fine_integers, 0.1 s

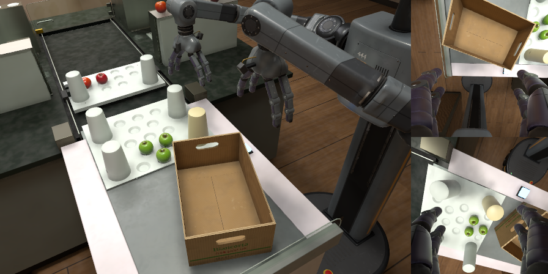R 548 -515 294, 1 3 -100, -39 92 2, 151, tips 22 -87 176, 22 87 176, -22 87 176, -22 -87 176. L 534 -35 424, 0 0 -100, 0 -100 0, 151, tips 22 88 176, 22 -88 176, -22 -88 176, -22 88 176. Camera 1027 564 958, -34 -68 -65, -88 48 -4
54798,-51482,29401,-6275,30608,377,15130,2211,-8747,17598,2211,8727,17604,-2211,8726,17604,-2211,-8727,17604,53356,-3524,42398,-31413,4,-9,15130,2211,8762,17588,2211,-8770,17584,-2211,-8770,17584,-2211,8770,17584

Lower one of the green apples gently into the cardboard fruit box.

56160,-50980,28738,-7169,30507,89,15130,2211,-8739,17601,2211,8718,17607,-2211,8719,17607,-2211,-8718,17607,53395,-3513,42346,-31416,5,3,15130,2211,8762,17588,2211,-8770,17584,-2211,-8770,17584,-2211,8770,17584
